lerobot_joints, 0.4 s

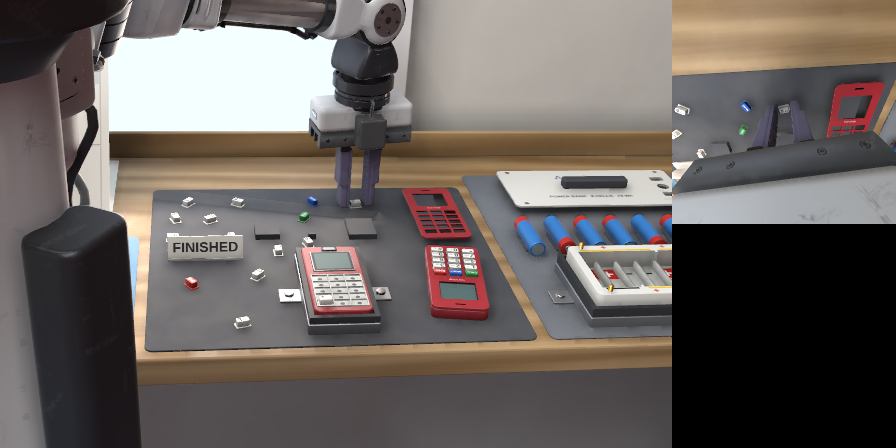R joints -33 97 107 63 76 78 -70, 889 27 17, 0 0 -100, 67 -74 0, 20. Torso joints 594. Base. Camera -142 -391 554, 82 35 -46, 42 -91 5
{"j1.pos": -32.5, "j2.pos": 97.0, "j3.pos": 107.3, "j4.pos": 63.3, "j5.pos": 75.8, "j6.pos": 77.8, "j7.pos": -70.4, "grip.pos": 18, "t1.pos": 594.4, "forward.pos": 0.0, "left.pos": 0.0, "turn_left.pos": 0.0}

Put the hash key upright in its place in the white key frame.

{"j1.pos": -32.5, "j2.pos": 97.0, "j3.pos": 107.3, "j4.pos": 63.3, "j5.pos": 75.8, "j6.pos": 77.8, "j7.pos": -70.4, "grip.pos": 9, "t1.pos": 594.4, "forward.pos": 0.0, "left.pos": 0.0, "turn_left.pos": 0.0}
